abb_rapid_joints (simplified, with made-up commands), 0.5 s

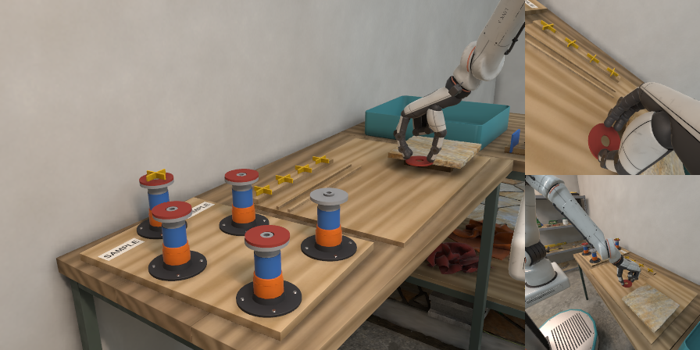R joints 52 16 125 64 28 -110, 460 -346 908, 1 -1 -100, 98 -21 1, 44, tips 20 34 176, 34 97 178, 9 103 178, -14 58 85, -30 58 77. Torso joints 541. Base. Camera 151 1050 1355, 47 -81 -34, -87 -49 -4
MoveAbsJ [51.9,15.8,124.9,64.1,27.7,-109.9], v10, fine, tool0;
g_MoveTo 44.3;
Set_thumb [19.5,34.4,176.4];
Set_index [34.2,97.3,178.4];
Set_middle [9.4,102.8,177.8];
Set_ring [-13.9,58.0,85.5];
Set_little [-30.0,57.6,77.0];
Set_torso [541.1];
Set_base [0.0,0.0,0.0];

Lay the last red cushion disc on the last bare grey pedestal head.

MoveAbsJ [39.5,0.5,135.2,53.8,19.2,-81.2], v300, fine, tool0;
g_MoveTo 29.3;
Set_thumb [22.7,53.2,171.9];
Set_index [32.9,87.6,176.2];
Set_middle [8.9,94.8,175.8];
Set_ring [-14.8,59.7,79.3];
Set_little [-30.6,59.1,72.4];
